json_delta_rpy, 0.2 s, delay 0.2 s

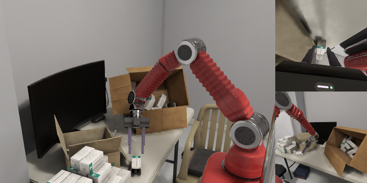R 505 26 805, -25 57 -78, -92 -40 1, 51. Camera 47 1011 1490, 40 -86 -32, -91 -42 0

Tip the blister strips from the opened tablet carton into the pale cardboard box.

{"arm": {"position": {"x": -4.8, "y": 5.7, "z": -8.7}}}
